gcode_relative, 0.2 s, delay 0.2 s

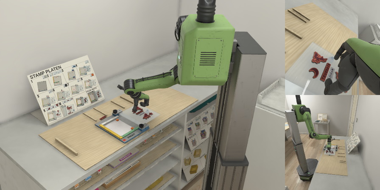R 271 -464 59, 2 -4 -100, -69 -72 2, 37, tips 15 11 113, 15 82 114, 7 43 74, -10 40 66. Base. Camera 305 1175 1067, -2 -87 -49, -100 2 2

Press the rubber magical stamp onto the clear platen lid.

G91 G1 X12.8 Y10.6 Z-5.7 A2.3 B1.1 C0.0 S37.5
